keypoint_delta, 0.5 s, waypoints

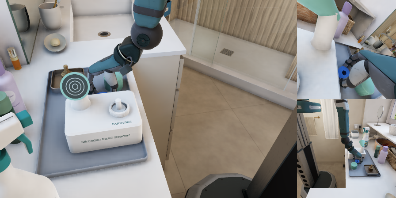R -117 470 542, -6 99 -14, -91 0 41, 39, tips 15 18 125, 24 72 126, 6 73 126. Base. Camera 1344, 3 66 75, 100 -4 0

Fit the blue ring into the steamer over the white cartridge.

R500485499486501509515500495t501516497i499491498m500494497 B500500500
